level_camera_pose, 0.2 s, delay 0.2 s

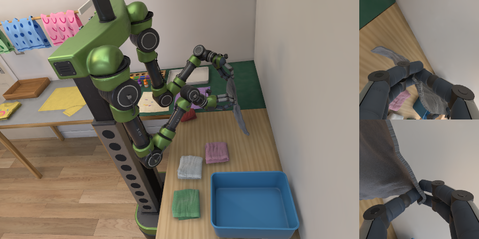R 138 776 942, 98 21 7, 22 -96 -19, 0, tips 0 -6 143, 12 8 145, -12 6 145. L 167 776 1168, 54 71 -46, 48 -71 -52, 0, tips 0 5 142, 12 -3 144, -12 -8 146. Base. Camera 1062, -11 66 74, 99 17 0
R535694486598521507522404481000t500500500i500500500m500500500 L542694542554571454548429448000t500500500i500500500m500500500 B500500500

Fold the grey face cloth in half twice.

R524699486597522507523405481000t500509496i500491496m500492496 L536699542553571454549429449000t500491496i500505498m500510496
